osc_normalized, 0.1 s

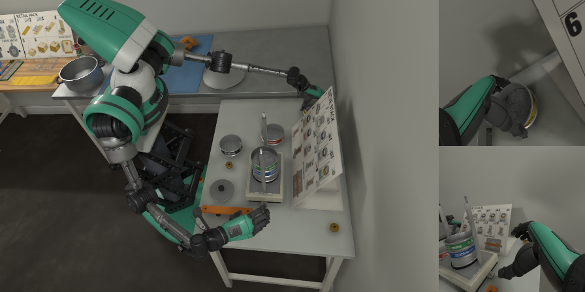R 526 -346 172, 21 78 -58, 90 7 42, 84, tips 15 -3 124, 21 96 125, 4 96 125, -12 96 121, -27 96 106. L 731 303 37, 1 -1 -100, -98 -18 -1, 96, tips 15 12 123, 21 -109 123, 4 -106 125, -13 -102 122, -28 -101 104. Base. Camera 665 -812 1113, -25 60 -76, 97 21 -16

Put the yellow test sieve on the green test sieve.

[0.000, 0.000, 0.000, 0.000, 0.000, 0.000, -0.74, 0.000, 0.000, 0.000, 0.000, 0.000, 0.000, 0.000, 0.000, 0.000, 0.000, 0.000, 0.000, 0.000, 0.000, 0.000, 0.000, 0.000, 0.009, 0.000, 0.000, 0.000, -0.87, 0.000, 0.000, 0.000, 0.000, 0.000, 0.000, 0.000, 0.000, 0.000, 0.000, 0.000, 0.000, 0.000, 0.000, 0.000, 0.000, 0.000, 0.000]
